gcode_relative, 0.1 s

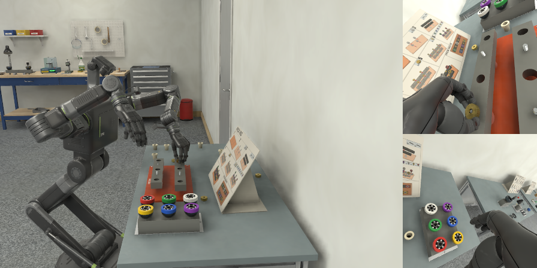R 473 -430 321, 0 0 -100, 88 -47 -1, 96, tips 15 -12 123, 21 106 124, 4 106 125, -13 107 122, -28 104 102. L 491 11 92, -1 1 -100, -83 56 1, 21, tips 15 -29 124, 24 -65 125, 5 -66 125, -10 -41 58, -22 -41 52. Base. Camera 1093 -1653 706, -27 93 -26, 96 28 -1

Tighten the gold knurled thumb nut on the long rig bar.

T1 G91 G1 X0.3 Y-0.2 Z-0.2
T2 G91 G1 X0.0 Y0.0 Z0.0 A0.0 B-0.1 C-7.8 S6.8
T2 M100 (thumb) -0.2 1.2 1.1
T2 M100 (little) -0.4 -0.9 -1.0
